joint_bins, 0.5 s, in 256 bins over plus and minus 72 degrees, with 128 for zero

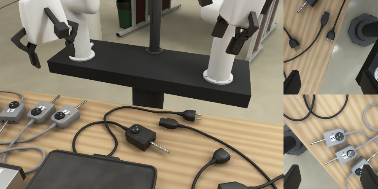R joints -5 5 29 109 3 59 -37, 539 -105 202, 9 13 -99, 86 -50 2, 89. L joints 32 -33 -30 130 -3 72 -60, 418 316 255, 9 -23 -97, -91 -41 2, 89. Camera 1023 294 501, -77 -25 -59, -31 95 0

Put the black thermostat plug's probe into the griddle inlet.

130 129 130 135 136 112 125 255 128 128 128 128 128 128 128 255
